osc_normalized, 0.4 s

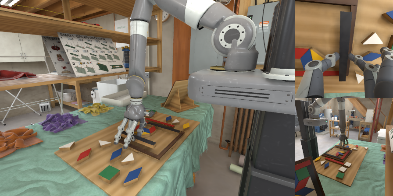R 447 34 869, 1 5 -100, 8 100 6, 23, tips 0 -25 176, 30 111 167, 0 22 178, -30 111 167. Base. Camera 37 599 1259, 50 -83 -26, -86 -51 -2

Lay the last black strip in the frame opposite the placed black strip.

[0.001, 0.001, -0.012, 0.000, 0.000, 0.000, 0.89, 0.000, 0.000, 0.000, 0.000, 0.000, 0.000, 0.000, 0.000, 0.000, 0.000, 0.000, 0.000, 0.000, 0.000, 0.000]
